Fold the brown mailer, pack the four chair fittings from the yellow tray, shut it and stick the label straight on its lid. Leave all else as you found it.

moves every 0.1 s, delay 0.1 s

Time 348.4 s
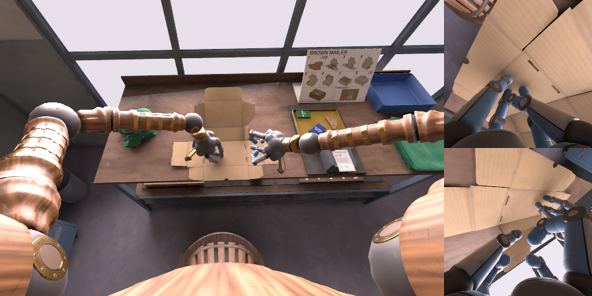C559 R536701373438568540442426535015t500500679i534500632m500534632r465500632e648582313 L490720371526596501404526497000t500474662i524493687m499465690r481497686e387604332 E498559

R470505497502512503500e489530504 Li531507505r482498504
R471505495501513503500 Li532508505r486499504
R471504493500514503500 Li529508505r484501504
R473504491500514502500 Lr484502504
R475504488499514502500e484534500 Li528509504r483502504
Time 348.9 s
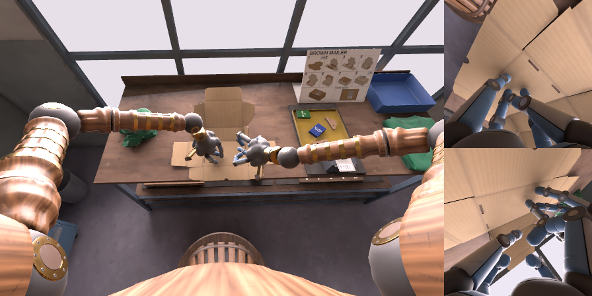C559 R520704370446564555456423547015t500500679i534500632m500534632r465500632e642599313 L490720371527596501404527497000t500474662i530494689m499465690r472494689e387604332 E498559

R477503486499515501500e483534500 Li530509504r484503503
R479502483498515501500e482534499
R481502481497514500500e481533498 Lr483504503
R483502479497514499500e480532497 Lr490504501
R486502477497514499500e480531496 Li526509503r488504502
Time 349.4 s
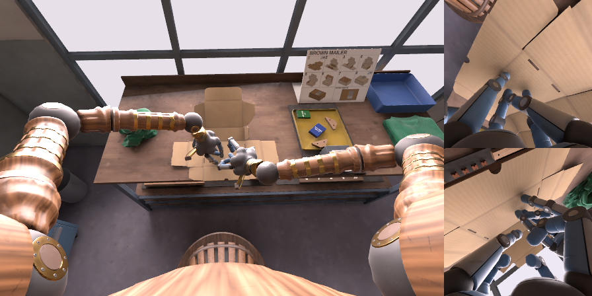C559 R510705362462567564472426560015t500500679i534500632m500534632r465500632e632617312 L490720371527596501404527497000t500474662i534494690m499465690r466495691e387604332 E498559

R489501475496513499500e480530495 Lr489505501
R491500474496512498500e481528495 Lr488505501
R492499473496512498500e480526495 Li524509502r490505501
R494499474496511497500 Li523509503r491506501
R496498474495509497500 Lr489506501
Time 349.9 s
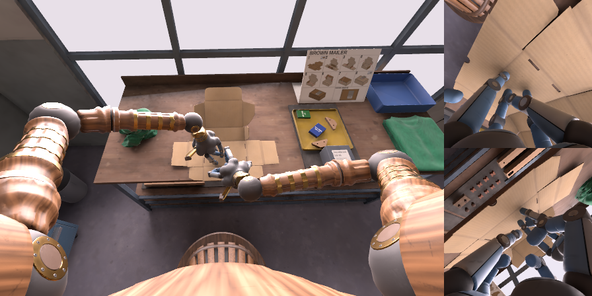C559 R506705348479572566485431571015t500500679i534500632m500534632r465500632e622632309 L490719372527596500404527498000t500474662i535494690m499465690r465495691e387604333 E498559

R497498475495508497500 Lr491506500
R498498477496508497500e483517495 Li522509503r489506500
R498497479497507497500e484515497 Lr491506500
R499497481497506497500e487513496 Li519509502r488506499
R500498485497505497500 Li518509502r490507499
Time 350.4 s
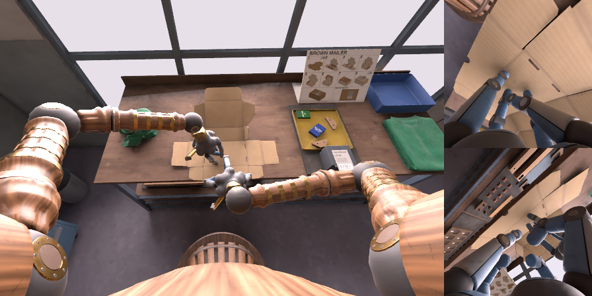C559 R506704335491578562492438578015t500500679i534500632m500534632r465500632e615641306 L491719372527596500404527498000t500474662i537495691m499465690r462495689e387604333 E498559

R500498488498504498500 Li517509502r495507500
R500498490499503499500 Li516509502r498506501
R500499493 Lr500506501
Li515509502r500506501
R500499499500500499500 Li513509502r501506501
